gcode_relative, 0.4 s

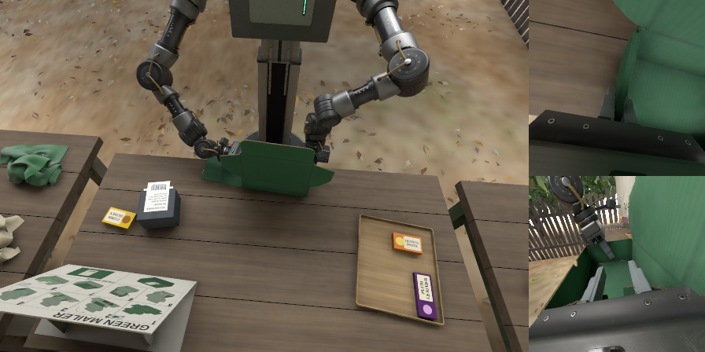R 520 -33 880, 17 98 -7, 98 -16 12, 41. L 526 152 834, 39 -2 -92, -6 -100 0, 9. Base. Camera 1091 24 1690, -54 -4 -84, -9 100 1

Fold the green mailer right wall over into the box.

T1 G91 G1 X-1.6 Y-22.8 Z29.6 A0.0 B0.0 C0.0 S41.3
T2 G91 G1 X-0.1 Y-1.7 Z0.1 A0.0 B0.0 C0.0 S0.3
